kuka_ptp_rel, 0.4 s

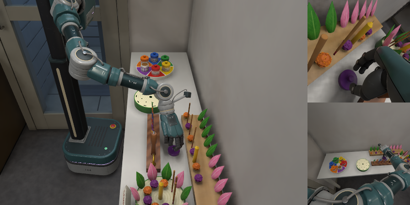R joints 58 60 -75 65 42 -62 83, 587 -537 52, 0 -1 -100, 46 -89 0, 28, tips 15 26 125, 24 68 125, 6 69 125, -10 40 66, -21 40 59. Torso joints 747. Base. Camera 560 -1229 841, -7 76 -64, 99 10 2

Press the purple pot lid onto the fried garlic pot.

PTP_REL {A1 -1.68, A2 -1.99, A3 -0.02, A4 -3.52, A5 -0.69, A6 2.63, A7 0.29}
GRIP(13.5)
SET_thumb({thumb_x 0.1, thumb_y 2.5, thumb_z 0.3})
SET_index({index_x 0.0, index_y -4.8, index_z 0.0})
SET_middle({middle_x 0.0, middle_y -3.8, middle_z 0.0})
